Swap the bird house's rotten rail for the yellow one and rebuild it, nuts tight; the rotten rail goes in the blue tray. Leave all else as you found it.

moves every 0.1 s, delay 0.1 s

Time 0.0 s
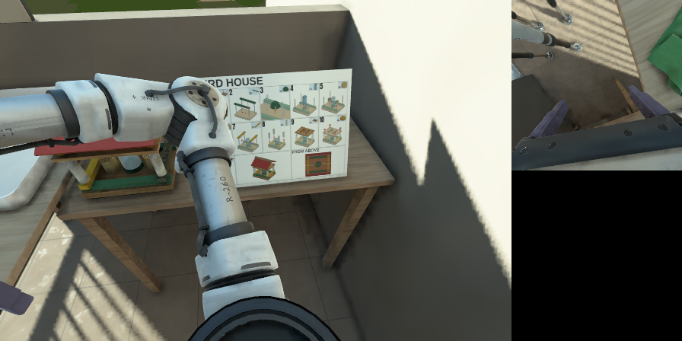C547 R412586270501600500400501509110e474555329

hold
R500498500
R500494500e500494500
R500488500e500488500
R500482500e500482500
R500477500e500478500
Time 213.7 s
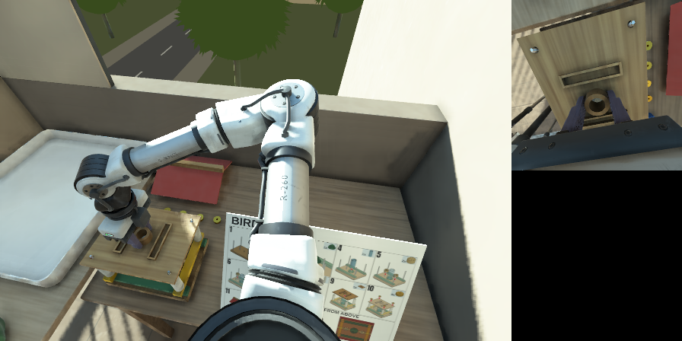C547 R428643321500600500519500598039e514558333

hold
hold
hold
hold
hold
R500489500
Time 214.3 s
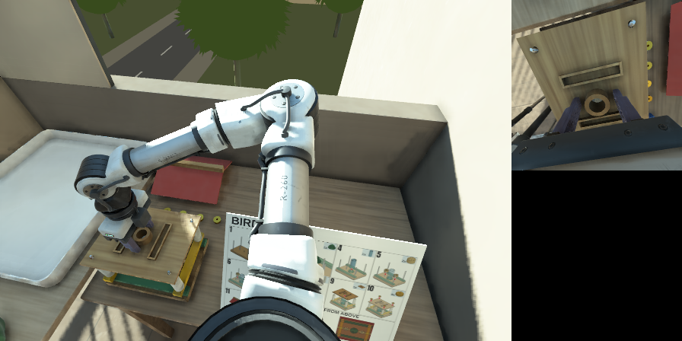C547 R428643321500600500519500598058e514558333

R501478500501500500484
R505474504501497500500
R511480509500494499500
R520489519500488499500
R529497527500483500500
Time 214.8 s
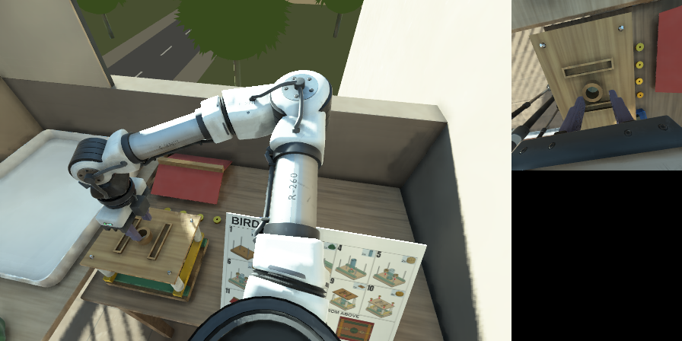C547 R432633325501600501510499599042e520554331

R536502534500479500500
R540503537500477500500
R541503537500476499500
R541504537500477499500
R539510536500477499500
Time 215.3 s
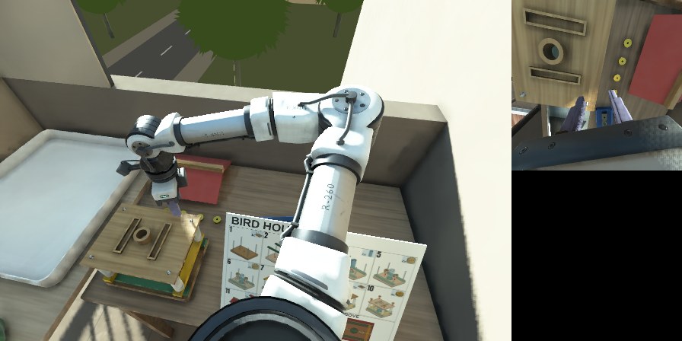C547 R452635343500600500471500596042e539558325

R537518535500478500500
R531530529500482500500
R523540522500486500500
R513549513501492499500
R506552507501496500500
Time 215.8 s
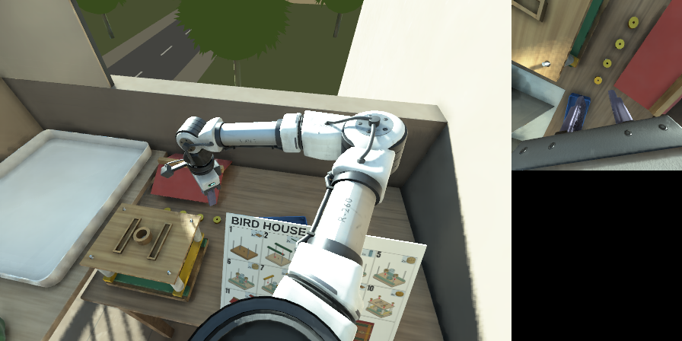C547 R466651356500600500445500583042e547569323

R502552502
R501548501500500500500
R500537500
R500525500
R500513500
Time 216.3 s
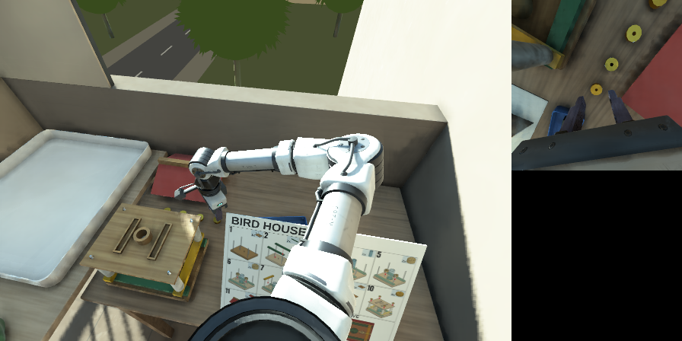C547 R466673356500600500444500583042e545580325

hold
hold
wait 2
R500509500
R500518500
R500521500
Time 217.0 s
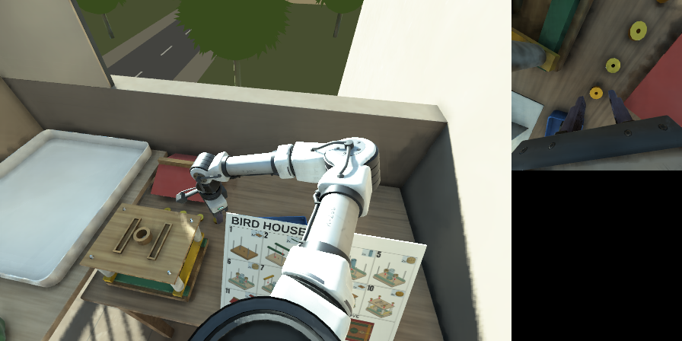C547 R466677356500600500444500583042e544583326

R500516500
R500509499
hold
hold
R500500501500500500475
hold
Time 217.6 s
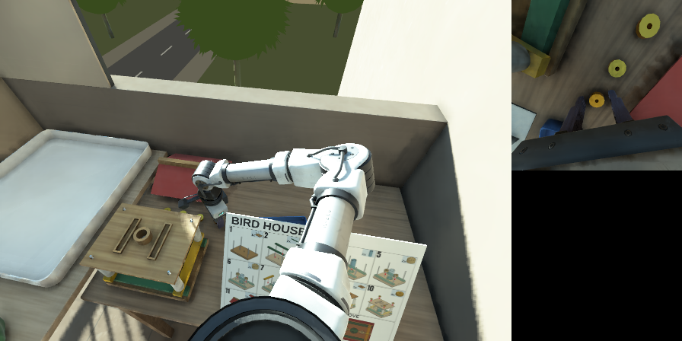C547 R466682356500600500444500583042e543585326

R500500500
hold
hold
hold
hold
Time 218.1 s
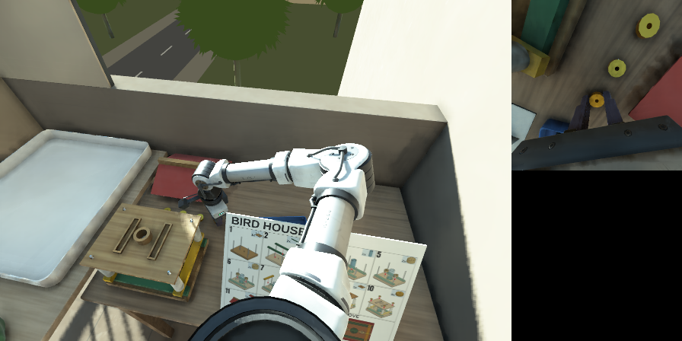C547 R466682356500600500444500583024e543585326

R500500500500500500492
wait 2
R500488500
R500475500
R500460500
R500451498500498500500
R499445496500491500500e508471494
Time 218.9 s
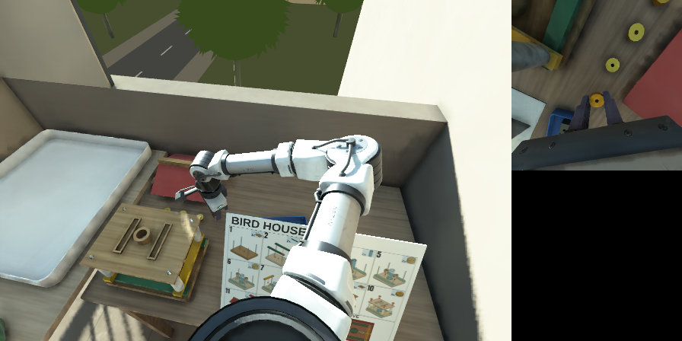C547 R466667356500600501443500582024e545577325

R497446492500483500500e506474494
R494452487499471500500
R493459484499460499500
R492470482500454499500
R492479481500452499500
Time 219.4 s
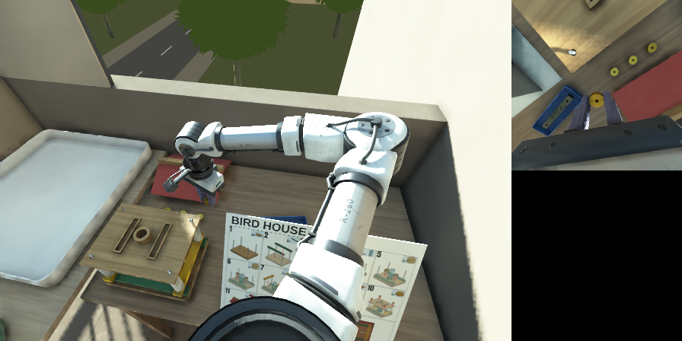C547 R463644350500600501409500541024e547565322

R492484481500451500500
R491484481499450500500
R491484481500450499500
R491485481500451499500
R491485481500452499500
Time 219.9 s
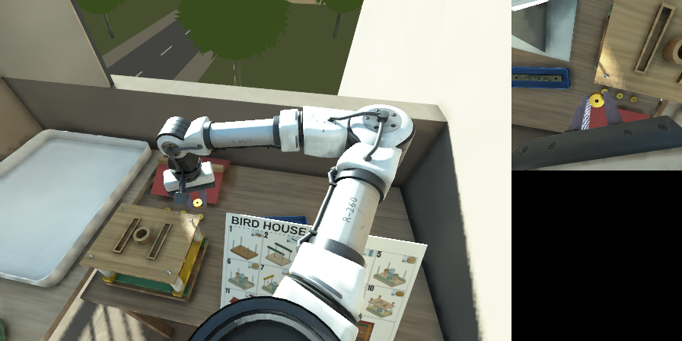C547 R459636340500600501410500456024e547562322

R492487482500454500500
R493495485500462500500
R495505489500472500500
R497514494500483499500
R499518497500492500500
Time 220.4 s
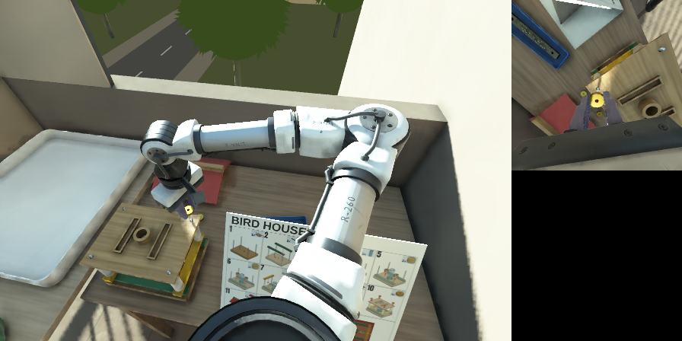C547 R456635333500600501451501413024e545564323

R500513499
hold
hold
R500500500
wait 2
R500501500
R500502500
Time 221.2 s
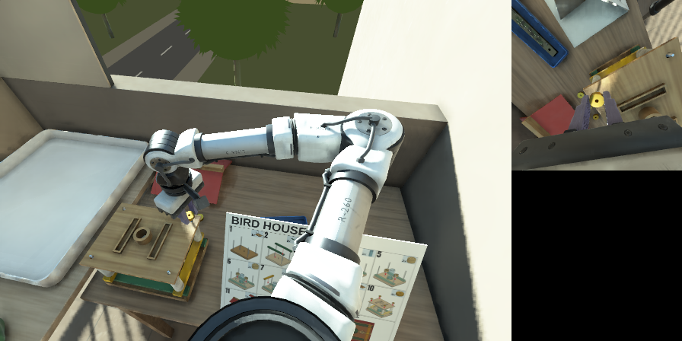C547 R456638333500600501453500412024e545566324

R500503500499500500500
R500503500
R500504500
R500504500
R500504500
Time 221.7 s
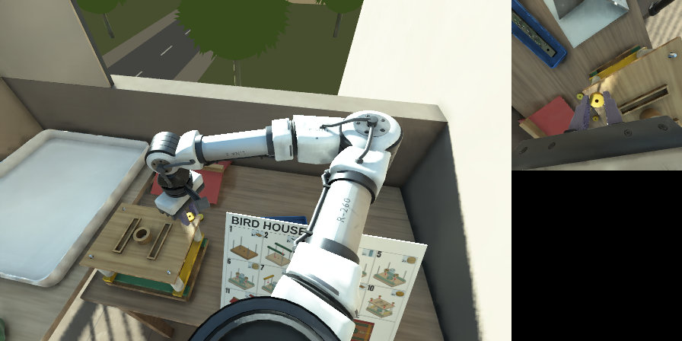C547 R456640333500600500453500412024e545567324

R500503500
R500504500
R500504500
hold
hold
R500502500500524500500
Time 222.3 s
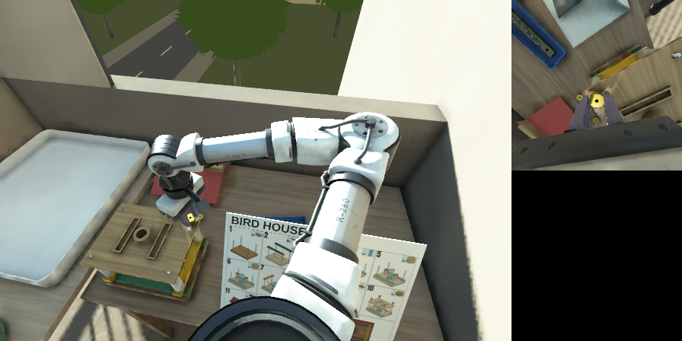C547 R456642333500600500453500412024e545568324

R500502500500548500500
R500502500500560500500
R500502500500562500500
R499502500500562500500
R499502500500562500500
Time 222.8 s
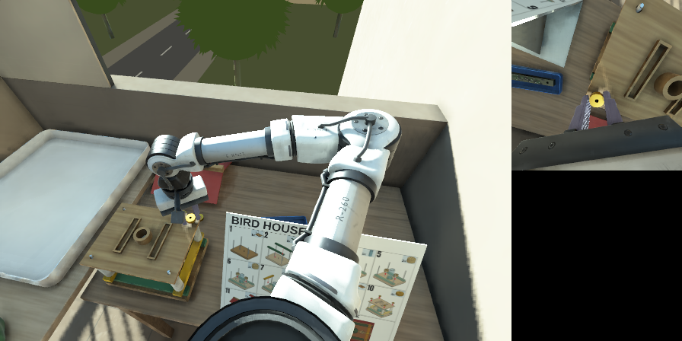C547 R456642333500600500402500478024e544565324

R499502500500562501500e499499500
R499502500500562501500
R499502500500562501500
R499502500500562501500
R499502500500562501500
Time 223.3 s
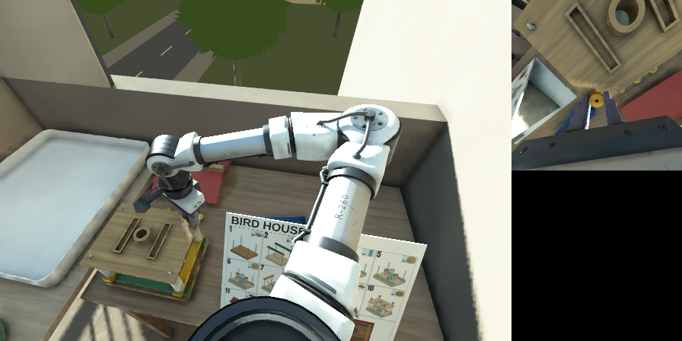C547 R456642333501600500435500576024e543563324

R499502500500562501500
R499502500500562501500
R499502501500562500500
R499502501500562500500e499496500
R499502501500562500500
